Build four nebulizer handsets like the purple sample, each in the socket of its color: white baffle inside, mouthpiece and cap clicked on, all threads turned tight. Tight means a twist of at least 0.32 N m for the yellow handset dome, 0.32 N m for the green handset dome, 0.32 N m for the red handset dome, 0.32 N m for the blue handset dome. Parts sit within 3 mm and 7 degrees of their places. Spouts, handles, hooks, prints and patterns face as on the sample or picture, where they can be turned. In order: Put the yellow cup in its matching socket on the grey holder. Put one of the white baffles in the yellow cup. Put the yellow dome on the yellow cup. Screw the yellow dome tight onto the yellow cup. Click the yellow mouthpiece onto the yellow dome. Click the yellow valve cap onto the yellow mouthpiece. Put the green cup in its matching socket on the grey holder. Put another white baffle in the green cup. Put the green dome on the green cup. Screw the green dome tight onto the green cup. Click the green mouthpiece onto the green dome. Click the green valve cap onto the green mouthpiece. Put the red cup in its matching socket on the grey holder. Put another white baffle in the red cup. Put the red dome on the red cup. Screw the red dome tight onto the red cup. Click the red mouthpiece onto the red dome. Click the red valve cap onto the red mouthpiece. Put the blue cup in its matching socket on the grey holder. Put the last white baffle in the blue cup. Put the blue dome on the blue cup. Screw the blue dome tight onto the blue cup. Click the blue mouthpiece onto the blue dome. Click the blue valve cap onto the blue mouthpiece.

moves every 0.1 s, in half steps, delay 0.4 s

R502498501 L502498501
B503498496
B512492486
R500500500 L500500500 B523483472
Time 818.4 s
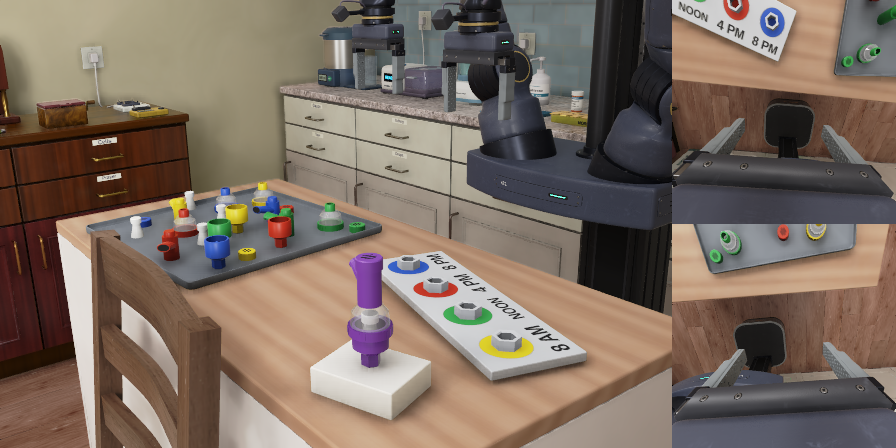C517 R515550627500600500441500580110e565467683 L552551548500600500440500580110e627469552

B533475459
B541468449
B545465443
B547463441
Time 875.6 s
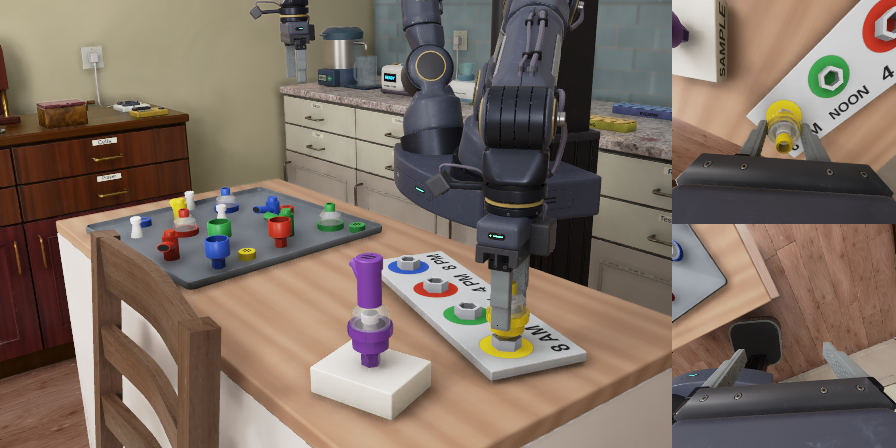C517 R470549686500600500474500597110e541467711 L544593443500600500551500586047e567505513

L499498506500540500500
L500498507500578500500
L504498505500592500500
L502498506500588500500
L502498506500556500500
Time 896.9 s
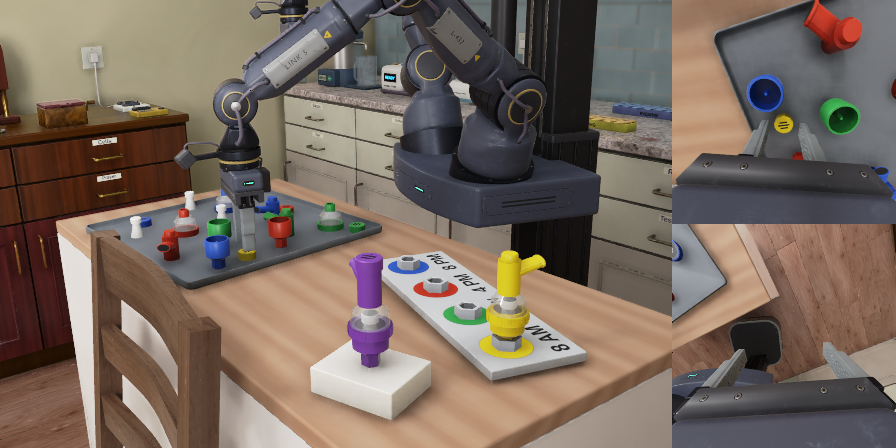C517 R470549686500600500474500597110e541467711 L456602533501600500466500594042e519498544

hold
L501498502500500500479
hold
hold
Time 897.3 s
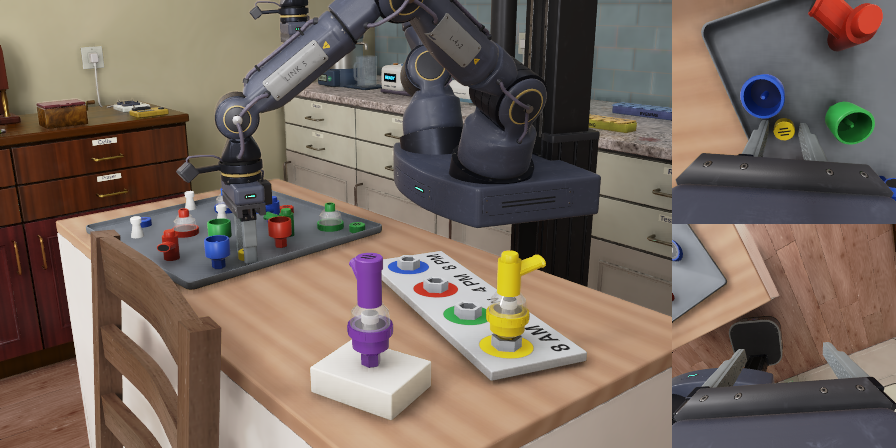C517 R470549686500600500474500597110e541467711 L456604533500600500466500594042e518499543

hold
hold
hold
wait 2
L506480495500500500490
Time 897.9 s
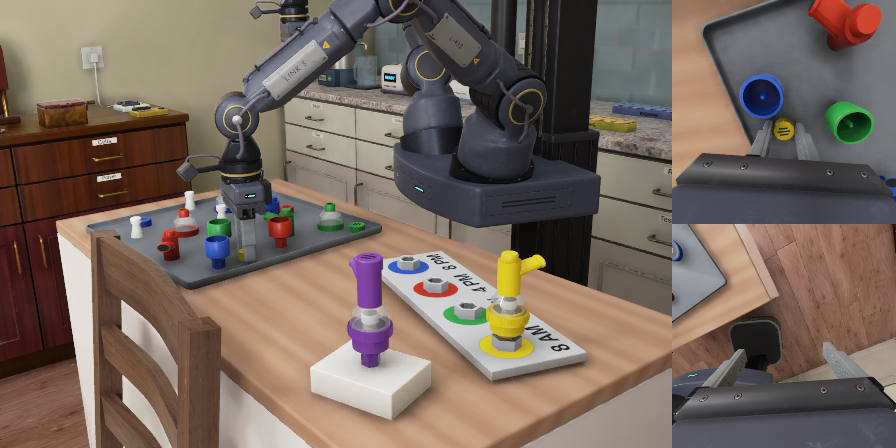C517 R470549686500600500474500597110e541467711 L456604533500600500466500594028e518499543

L513460488
L533450468501502502500
L553448448
L567448433500504500500
L569456432499506498500
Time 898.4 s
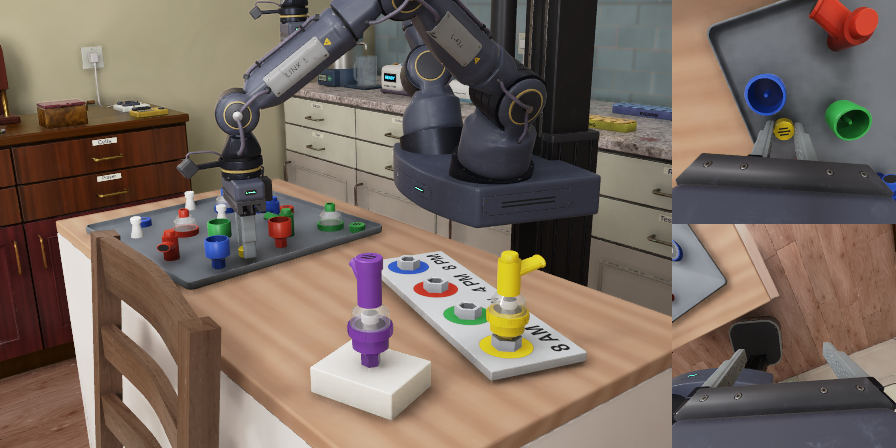C517 R470549686500600500474500597110e541467711 L457600532500600500466500594028e521496542

L572460429499506498500
L575460427500506500500
L574464428500506500500
L574464425500506500500
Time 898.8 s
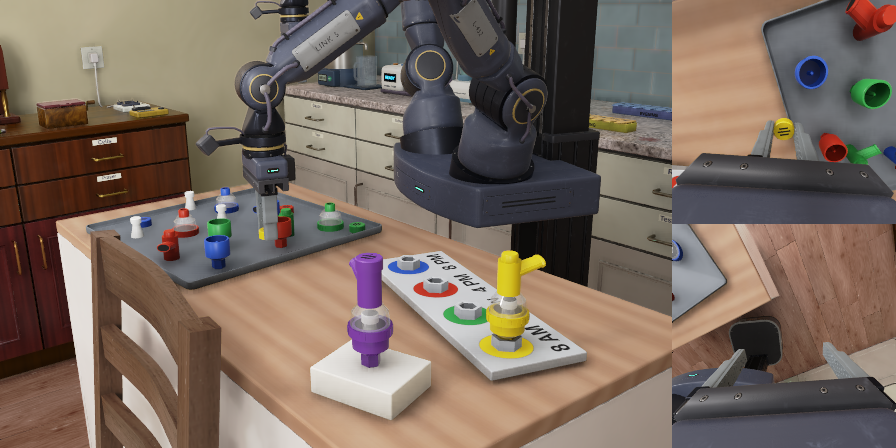C517 R470549686500600500474500597110e541467711 L470590519500600500469500595028e534489538

L574466425500506500500
L572466426500506500500
L575466427499508498500
L575468427499508498500
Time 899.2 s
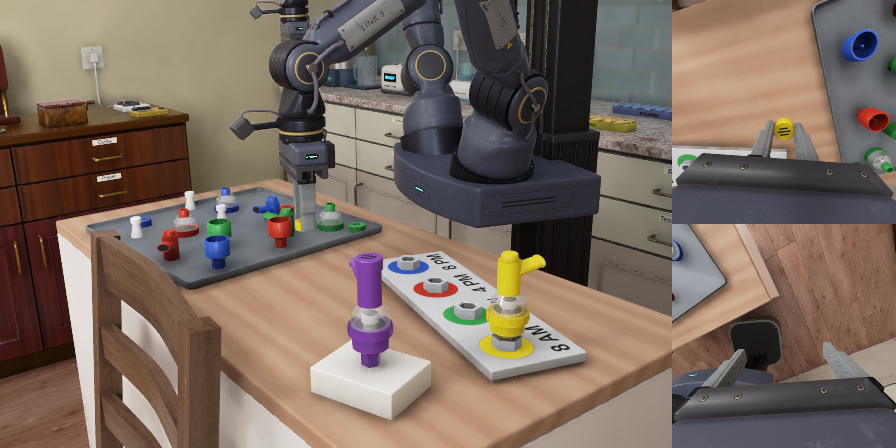C517 R470549686500600500474500597110e541467711 L486582502500600500473500596028e546484535

L575470427500506500500
L575470427500506500500
L576472424500506500500
L574474425498506501500
